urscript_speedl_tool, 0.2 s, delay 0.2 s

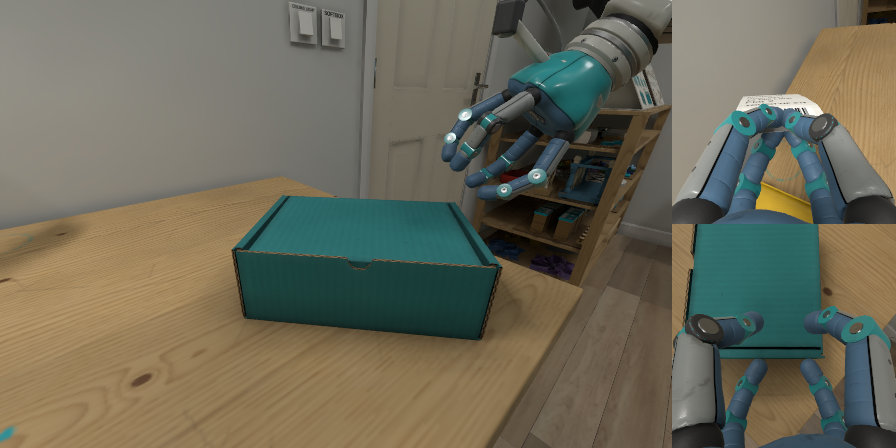R 145 75 310, -66 74 9, 61 47 64, 45, tips 0 -30 123, 29 0 123, 0 29 123, -29 0 123. L -489 0 293, 33 28 90, 87 -46 -18, 0, tips 0 5 124, 7 0 123, 0 -8 122, -7 0 124. Base. Head 5 24. Camera 207, 0 41 91, 100 0 0

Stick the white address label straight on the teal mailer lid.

speedl(in_tool([0.000, 0.000, 0.000, 0.00, 0.00, 0.00]), a=5) # right
rq_move(164) # right
set_thumb([0.000, 0.000, 0.000]) # right
set_index([0.000, 0.000, 0.000]) # right
set_middle([0.000, 0.000, 0.000]) # right
set_ring([0.000, 0.000, 0.000]) # right
speedl(in_tool([-0.042, 0.089, 0.159, -0.07, -0.25, -0.56]), a=5) # left
rq_move(255) # left
set_thumb([0.000, 0.000, 0.000]) # left
set_index([0.000, 0.000, 0.000]) # left
set_middle([0.000, 0.000, 0.000]) # left
set_ring([-0.005, 0.000, 0.001]) # left
set_base([0.000, 0.000, 0.00])
set_head([0.00, 0.00])
